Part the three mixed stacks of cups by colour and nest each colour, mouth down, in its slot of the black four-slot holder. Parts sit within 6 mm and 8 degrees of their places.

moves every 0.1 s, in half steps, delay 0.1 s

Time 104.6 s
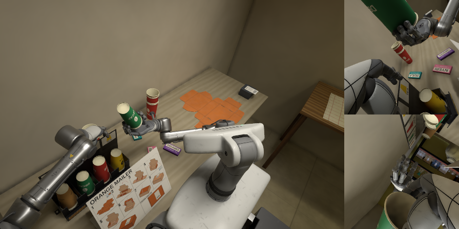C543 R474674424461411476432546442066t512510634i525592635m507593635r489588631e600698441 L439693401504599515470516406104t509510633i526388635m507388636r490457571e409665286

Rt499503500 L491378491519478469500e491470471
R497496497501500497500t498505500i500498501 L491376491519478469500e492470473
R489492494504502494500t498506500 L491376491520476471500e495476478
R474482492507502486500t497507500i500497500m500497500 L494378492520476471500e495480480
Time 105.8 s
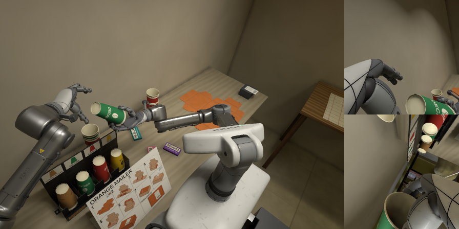C543 R456665420435432467448572454065t512511634i525592636m507593636r489588631e591680452 L436636400535578551521547414104t509510633i526388635m507388636r490457571e406654277

Rt498503500
Rt498504500
Rt497506499i500498500m500498499 L503504501t501494501i500506501m500503500
Rt497508499m500497499 L510512507500502500500t501491501i500509501m500506500
Rt497507499i500497500 L516522515t502489500i500511500m500509499
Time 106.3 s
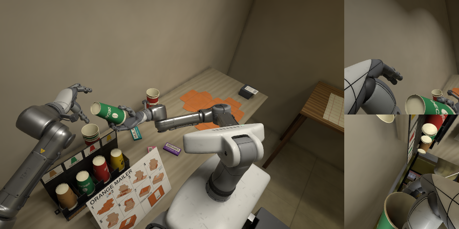C543 R456665420435432467448572454065t512511634i525592636m507593635r489588631e591680452 L436636400535578551521547414099t509506634i526392636m507390636r490457571e406655278

Rt497506500i500498500 L523532520502502499500t502490500i500510500m500510500
Rt498504500m500498500 L526536523501502497500t502490500i500510500m500510500
R501498497t498503500i499499500 L527534521t502490500i500510500m500511500
Rt498503500i499500500 L525528517500502500500t502490500i500510500m500511500
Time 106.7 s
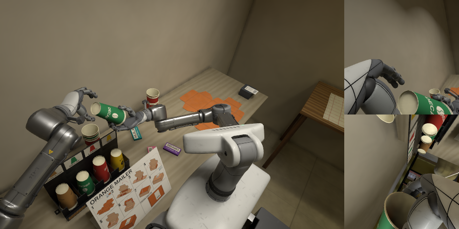C543 R456665420435432467448572454065t512511634i526592636m507593635r489588631e591680452 L441643405537578551520547414072t511493634i526406636m507403635r490457571e407661283

Rt498503500 L518520511t502490500i500510500m500511500
Rt498504500i500499500 L511510506t501496500i500505500m500510500
Rt497506500i500498500 L506504499t500502500i500501500m501500500
Rt497508500i500497500m500497500 Lt500497500i500501500m500500499
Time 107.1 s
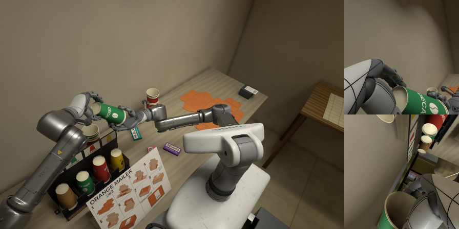C543 R456666420435432467448572454066t512510634i525593635m507593635r489588631e591680452 L444647407537578551519547414054t513486634i526416636m507414636r490457571e408664285

Rt497508499i500496500 Lt500492499i499503499m500501499r500500497
Rt497508499 Lt500493500m500503500
Rt497508499 Lt500493500i500504500m500505500r500500497
Rt497507500 Lt500494500i500505500r500500497
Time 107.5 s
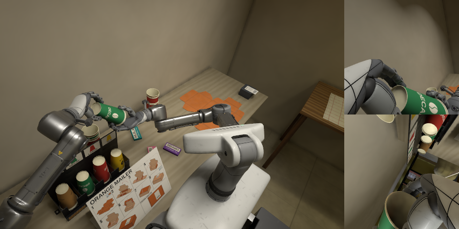C543 R456665420435432467448572454065t512511634i525592635m507593635r489588631e591680452 L444647407537578551519547414053t513484634i525417635m507413635r490457568e408664285

Rt497505500i500497500 Lt500493499m500505499r500500497
Rt498504500i500498500m500498500 Lt500493499r500500497
Rt498504500 Lt500493499r500499497
Rt498505500 Lt500493499
Rt499503500i500499500m500499500 Lt500493499r500499499
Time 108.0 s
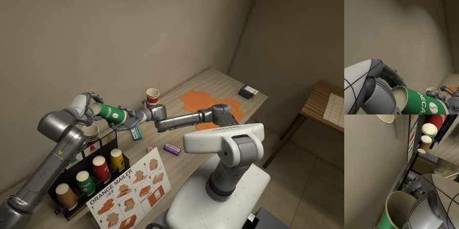C543 R456665420435432467448572454067t512510634i526593635m507593636r489588631e591680452 L444647407537578551519547414051t513483634i526418636m507415635r489456563e408664285

R501496497t500501500i500499500m500499500 Lt500494500r499498499
Rt500499500i500500501m500501500r500501500 L501496497t499494500
Ri500501500 Lt499494500
R500498496t500499500m500501500r500502500 L500496496t499493499
Ri500501500m500502500r500502500 L500496496t499493499
Rt499496500i500504500m500505500r500506500 L501496497t499493499
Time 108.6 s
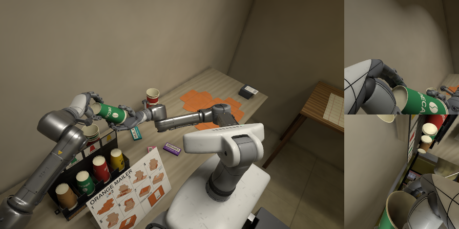C543 R456665420435432467448572454071t512508634i526595635m507594636r489589631e591680452 L444647407537578551519547414050t513483634i526418635m507415635r489454562e408663285

R501498497t499491500i499508500m500508500r500512500 Lt499494499
R502498499t498487500i499511500m500510500r500514500 Lt499494499
Rt498489500i499510500m500510500r500513500 L501498497t499493499m500502500
R506502499t499492499i500508499m500510499r500511500 L498494495t499493499
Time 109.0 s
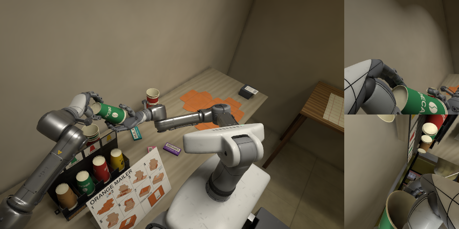C543 R456665420435432467448572454094t510496634i525607636m507605636r489603632e591680452 L444647407537578551519547414050t513483634i526418635m507416635r489454562e408663285

R510508502t499496499r500508500 L493488490t499494499
R517514508m500503500 L488480483t499494499
R525520517 L481474478501500502500t499494499
R532524523 L478482471498504505500t499494500
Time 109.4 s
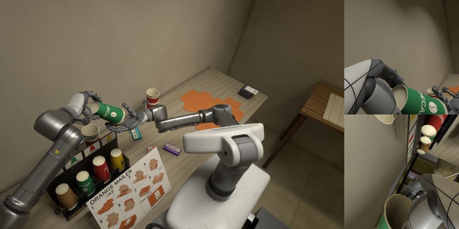C543 R458668422435432467448572454103t509490633i525613635m507613635r489613632e594680452 L441644405537578551519547414050t513483634i526418636m507415635r489454562e407660282

R535524528e527486501 L476502467494510511500t499494500
R533522529e523484503 L478536462491516519500t499492499i500505499m500503499
R524514524e516490501 L482572460489524529500t499492499
R516510515e506498499 L485598456487530534500t499492499m500504500
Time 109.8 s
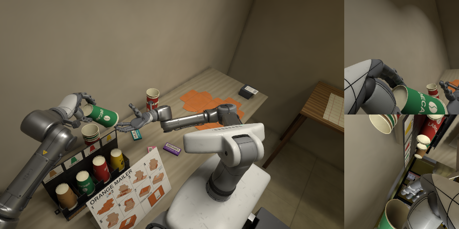C543 R465673428435432467448572454103t509490633i525613635m507612635r489613632e600678452 L436648398532584544506545411050t513483634i526418635m507416635r489454562e406657274

L486610456484532538500t499492499m500503500
L488616455484534538500t499492499
L490616454483534539500t499492499
L491614456483534541500t499492499
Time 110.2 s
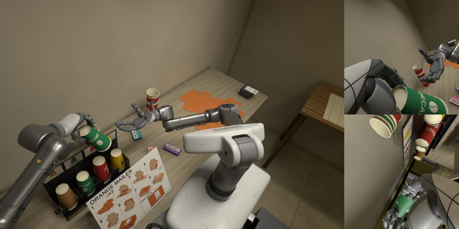C543 R466674429435432467448572454103t509490633i525613635m507612635r489613632e601677451 L433672389517594530474533409049t513483634i526418635m507416635r489454562e407659267

L491616456485534540500t499492499
L487614462485532535500t499492499
L481610473487526530500t498492499
L476596491490518522500t498492499
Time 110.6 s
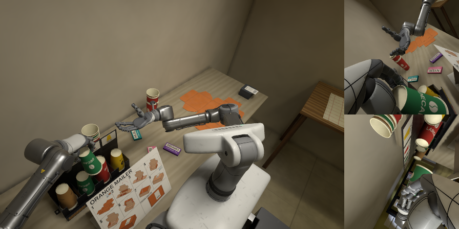C543 R466673429435432467448572454103t509490633i525613635m507612635r489613632e601678451 L429697380496598518447514416049t513483634i526418635m507416635r489454562e408663265

L472582506493512514500t498492499
L474560514497506508500t498492499i499504500
L482538513t498492499
L490518507t498493499
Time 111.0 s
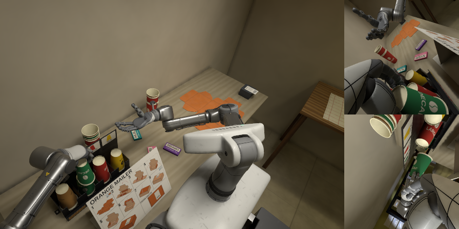C543 R466674429435432467448572454103t509490633i525613635m507612635r489613632e601678451 L423713382489598515440505420049t513483634i526418635m507416635r489454562e410669269

Lt498493499
Lt498493499
Lt498493499
Lt498493499
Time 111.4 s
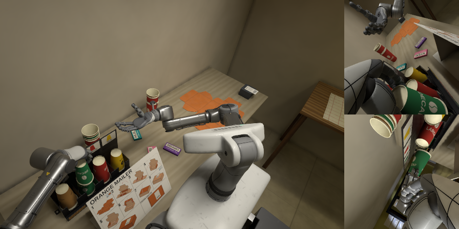C543 R466674429435432467448572454103t509490633i525613635m507612635r489613632e601678451 L422714383488598515440505420049t513483634i526418636m507416635r489454562e410669269

Lt498493499
Lt498493499
L502496499t498493499
Lt498493499
Lt498493499
Lt498493499
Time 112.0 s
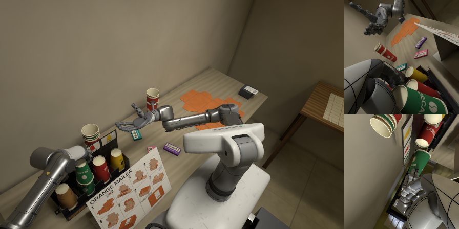C543 R466674429435432467448572454103t509490633i525613635m507612635r489613632e601678451 L422714383488598515440505420049t513483634i526418636m507416635r489454562e410669269

Lt498493499
L502500499t498493499
L497502503t498493499
L490506507t498493499
L482512513t497493499
L479522516t497493499
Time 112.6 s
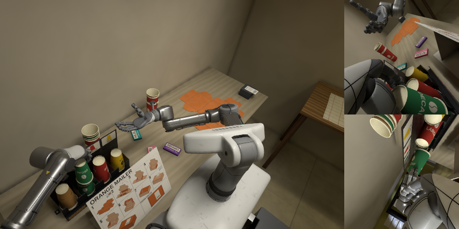C543 R466674429435432467448572454103t509490633i525613635m507612635r489613632e601678451 L420715384489598515440505420049t513483634i526418636m507416635r489454562e410670270

L484538514t497493499
L494554505t497493499
L499566498t497493499
L501570497t497493499
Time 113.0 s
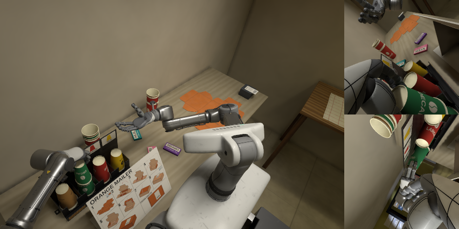C543 R466674429435432467448572454103t509490633i525613635m507612635r489613632e601678451 L417727387489598515440505420049t513483634i526418636m507416635r489454562e411675273

L501570497t497493499
L501572497t497493499
L502570499t497493499
L502566499t497492499
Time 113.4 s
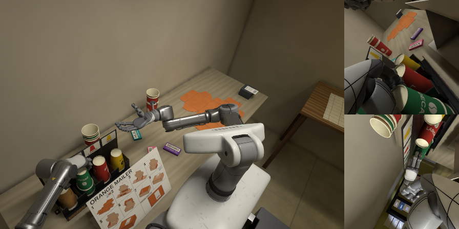C543 R466674429435432467448572454103t509490633i525613635m507612635r489613632e601678451 L417742387489598515440505420051t513484634i526418636m507416635r489454562e415683274

L503554497t497491499
L500540496t497491499
L501526497t498490499e502506510
L501516497t498489499
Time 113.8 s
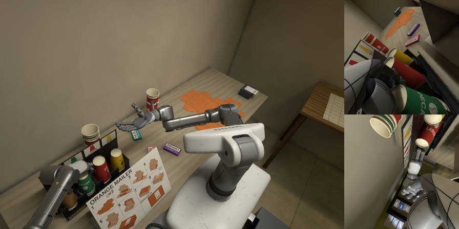C543 R466674429435432467448572454103t509490633i525613635m507612635r489613632e601678451 L418751387489598515440505420055t512487634i526417636m507414636r489454562e417687275

Lt498489499
L501502497t498489499
Lt498488499
Lt498488499
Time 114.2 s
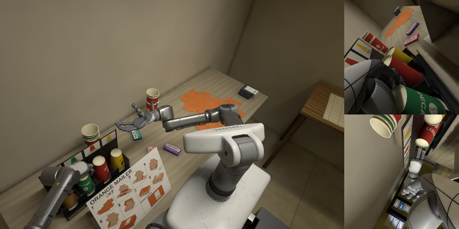C543 R466674429435432467448572454103t509490633i525613635m507612635r489613632e601678451 L417752387488598515440505420056t512487634i526416636m507414636r489454562e417687275

Lt499491499i500504499m500504499
Lt499497500i500501500m500501500
L501500497t500501500i500499500m500499500
hold
L502498499t500501500i500499500m500499500
L502496499m500499500
L501492497t500503500i500497500m500497500
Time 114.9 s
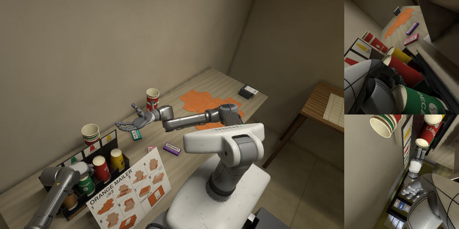C543 R466674429435432467448572454103t509490633i525613635m507612635r489613632e601678451 L418752387488598515440505420060t512490634i526414636m507412636r489454562e417687275

L501482497t499506500i499492500m500494500r500501503
L501468497t499508500i499489500m500492500r500501505
L503452497t499505500m500493500r501502507
L506438495t500501500
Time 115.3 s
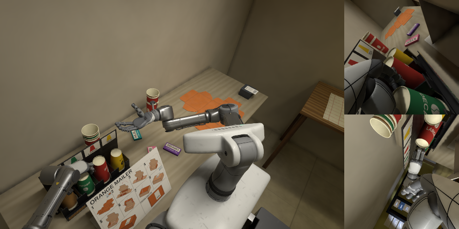C543 R466674429435432467448572454103t509490633i525613635m507612635r489613632e601678451 L417748387488598515440505420075t511496634i526405636m507405636r489455566e415685274

L510422493t500499500r500501503
L513410490r500500502
L515398489498500501500
L517390488498498501500
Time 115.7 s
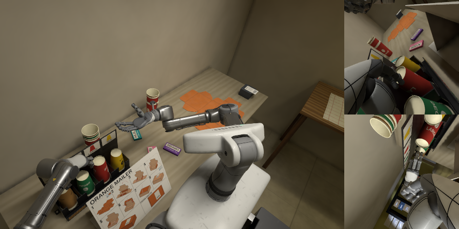C543 R466674429435432467448572454103t509490633i525613635m507612635r489613632e601678451 L419731385488598515440505420077t511496634i525403636m507402636r489456571e412676271

L515382489500498500500
L515378489500498500500
L515376493502496499500
L516376497505492496500
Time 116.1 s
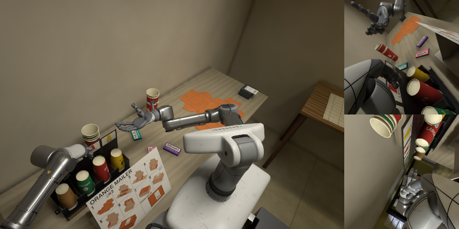C543 R466674429435432467448572454103t509490633i525613635m507612635r489613632e601678451 L422706384487598515441505419077t511496634i525403636m507402636r489456571e408664270

L518378505508482488500
L521378512513472481500
L523380520519462474500
L522382525522458470500
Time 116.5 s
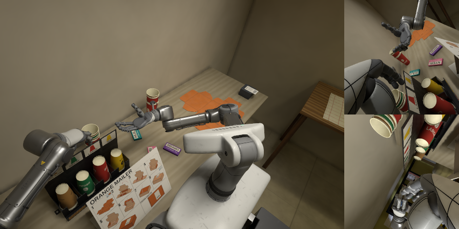C543 R466674429435432467448572454103t509490633i525613635m507612635r489613632e601678451 L426681386493598521456516412077t511496634i525403636m507402636r489456571e407656269

L519382527524460465500
L515380524525464458500e498488510
L510378522523470454500
L504378518520474451500
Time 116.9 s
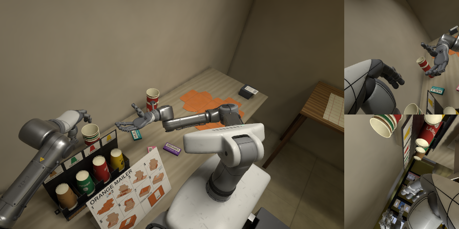C543 R466674429435432467448572454103t509490633i525613635m507612635r489613632e601678451 L431656392511593536489537408077t511496634i525403636m507402636r489456571e406653271

L503388516517478455500
L501404513515482460500
L502434508511486471500
L504458505507492481500
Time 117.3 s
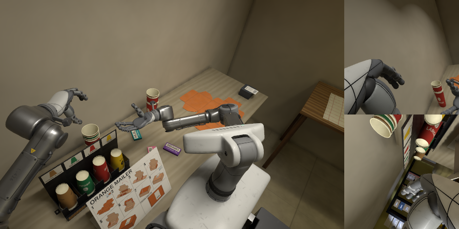C543 R466674429435432467448572454103t509490633i525613635m507612635r489613632e601678451 L432634396532581549515546413077t511496634i525403636m507402636r489456571e406650274

L503480501503496492500
L502492499
hold
hold
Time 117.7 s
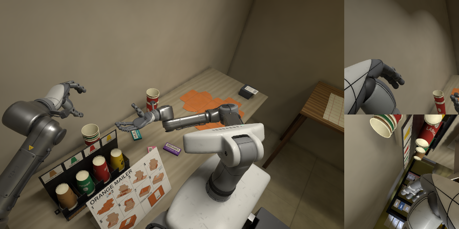C543 R466674429435432467448572454103t509490633i525613635m507612635r489613632e601678451 L432630397535579551520546414077t511496634i525403636m507402636r489456571e406650275

hold
hold
hold
L502500495
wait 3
B503500505
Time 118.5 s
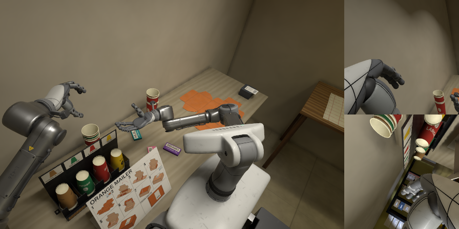C543 R466674429435432467448572454103t509490633i525613635m507612635r489613632e601678451 L432630396535579551520547414077t511496634i525403636m507402636r489456571e406650275

B511498519
B522497537
B531496551
B536496557
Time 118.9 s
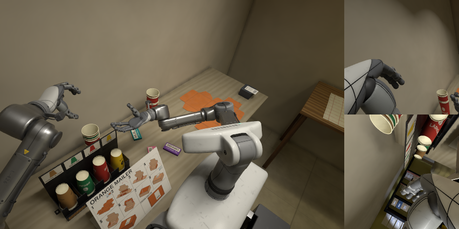C543 R458673427437432463450572452103t509490633i525613635m507612635r489613632e590678457 L426629392532579553525547415077t511496634i525403636m507402636r489456571e405650270

B534496555
L504496494 B527497544
B515498526
hold
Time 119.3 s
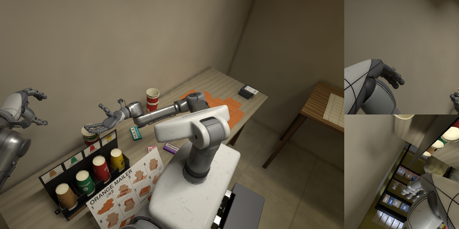C543 R428674422443432454459572444103t509490633i525613635m507612635r489613632e557678470 L401631383525579557538546420077t511496634i525403636m507402636r489456571e402650257

hold
hold
hold
hold
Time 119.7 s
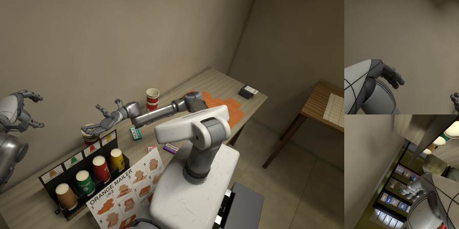C543 R429673419444432453459572444103t509490633i525613635m507612635r489613632e554678471 L403629379523579557539547421077t511496634i525403636m507402636r489456571e403650256

hold
hold
hold
hold
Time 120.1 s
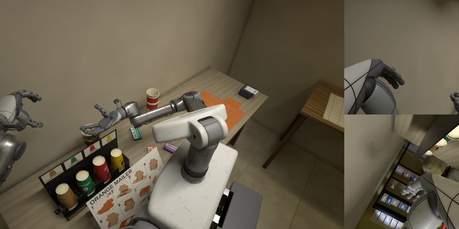C543 R427674420444432453459572444103t509490633i525613635m507612635r489613632e554678471 L401630380523579557539546420077t511496634i525403636m507402636r489456571e402650256

hold
R507500510505498498500 L497500497t500503500i500497500m500497500
R516502526510494493500 L496500495t499506500i500493500m500494500
R533502549519490489500 L498498495t499509500i500491500m500491500
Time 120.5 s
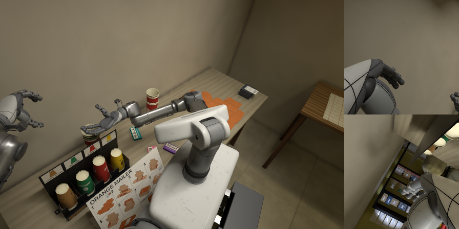C543 R428674420444433452460573445103t509490633i525613635m507612635r489613632e554676471 L401630380523579557539547420079t511497634i525402636m507401636r489456571e402650256

R551502569530486484500 L499498494t498510499i500493500m500490499
R567502588540484482500 L499498494500498500500t499508499i500495500m499492500
R577502601545482479500e531380515 L498498495i500495499m499495500
R579502605548480480500e525392506 Lm500498500e499500503
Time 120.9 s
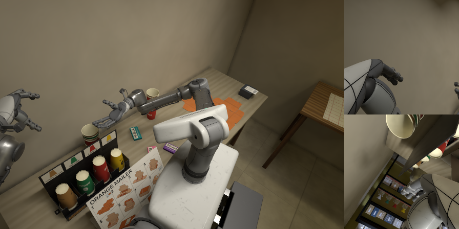C543 R440676436442453433475588460103t509490633i525613635m507612635r489613632e563650477 L400630379523579557539546421104t509510633i526390636m507388636r489456571e403650255

R579502605551480481500e522412501
R576504604553482482500e516434497 L500498496
R574504605554482484500e509444496
R570504605554484484500
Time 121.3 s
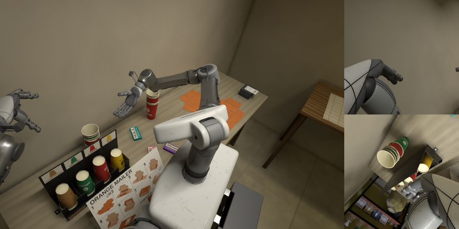C543 R456679457447489416492599492103t509490633i525613635m507612635r489613632e568634476 L400630379523579557540546421104t509510633i525390636m507387636r489456571e403650254

R564504603554484484500
R560504602557484485500
R556506604559484484500
R550506605559484484500
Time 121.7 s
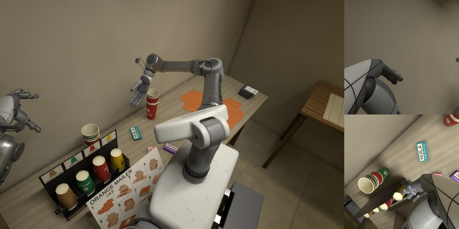C543 R470682479458528414501595530103t509490633i525613635m507612635r489613632e570627475 L400630379523579557540546421104t509510633i525390636m507387636r489456571e403650254

R546508605557484485500
R541510604557482485500
R539512605559482484500e480482500
R535512605560482486500
